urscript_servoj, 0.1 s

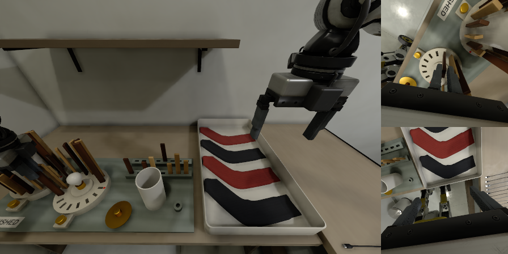R joints 129 51 -102 115 -60 97 -117, 353 -197 375, 0 0 -100, 0 -100 0, 110. L joints 80 87 -84 91 -90 87 -63, 370 520 182, 0 0 -100, 92 39 0, 13. Torso joints 438. Base. Camera 128 2 548, 82 2 -58, 2 -100 0
servoj([2.2579, 0.8951, -1.7757, 2.0046, -1.0454, 1.7008, -2.0419]) # right
rq_move(0) # right
servoj([1.3958, 1.5257, -1.4580, 1.5877, -1.5764, 1.5126, -1.1061]) # left
rq_move(225) # left
set_torso([0.438])
set_base([0.000, 0.000, 0.0000])

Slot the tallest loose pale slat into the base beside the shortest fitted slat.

servoj([2.2580, 0.8959, -1.7757, 2.0052, -1.0455, 1.7009, -2.0420]) # right
servoj([1.4221, 1.5285, -1.4262, 1.5967, -1.5740, 1.5699, -1.1000]) # left
